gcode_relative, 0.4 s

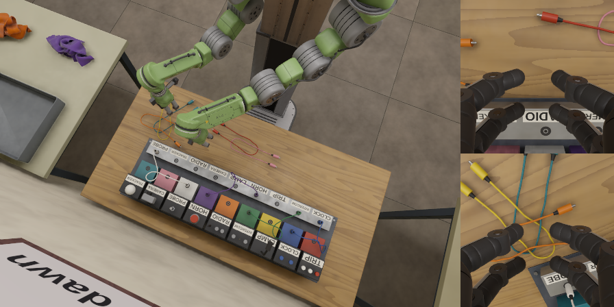R 419 -356 164, 0 1 -100, 34 94 1, 23, tips 18 -20 147, 18 20 147, -18 20 146, -18 -20 147. L 488 -169 147, -15 0 -99, 2 100 0, 24, tips 18 20 146, 18 -20 146, -18 -20 147, -18 20 146. Base. Camera 754 89 1237, -23 -10 -97, -40 92 0

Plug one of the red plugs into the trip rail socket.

T1 G91 G1 X0.1 Y-0.2 Z0.1
T2 G91 G1 X-18.8 Y4.8 Z-10.9 A0.0 B9.1 C13.7 S23.3
